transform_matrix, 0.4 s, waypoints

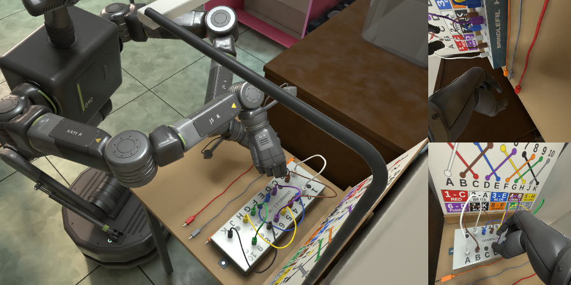R 677 -12 152, 30 18 -94, 56 -83 2, 9, tips 15 30 124, 15 63 126, 7 44 75, -10 40 66, -21 39 60. L 612 139 56, 28 78 -55, -92 38 7, 8, tips 16 -31 124, 16 -64 125, 6 -44 74, -10 -40 66, -22 -39 60. Base. Camera 714 -543 900, -24 57 -79, 92 39 0
right matrix: 0.776 0.556 0.300 0.677 0.526 -0.831 0.180 -0.012 0.349 0.018 -0.937 0.152; gripper: 0.009; thumb: 0.015 0.030 0.124; index: 0.015 0.063 0.126; middle: 0.007 0.044 0.075; ring: -0.010 0.040 0.066; little: -0.021 0.039 0.060
left matrix: -0.268 -0.921 0.282 0.612 -0.488 0.382 0.785 0.139 -0.831 0.073 -0.552 0.056; gripper: 0.008; thumb: 0.016 -0.031 0.124; index: 0.016 -0.064 0.125; middle: 0.006 -0.044 0.074; ring: -0.010 -0.040 0.066; little: -0.022 -0.039 0.060
base: 0.000 0.000 0.000

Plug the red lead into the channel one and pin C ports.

right matrix: 0.645 0.758 0.096 0.553 0.753 -0.652 0.083 -0.118 0.125 0.019 -0.992 0.124; thumb: 0.015 0.029 0.124; middle: 0.007 0.044 0.074
left matrix: -0.263 -0.921 0.288 0.611 -0.474 0.383 0.793 0.139 -0.840 0.072 -0.537 0.055; index: 0.015 -0.064 0.125; ring: -0.010 -0.041 0.066; little: -0.021 -0.039 0.060
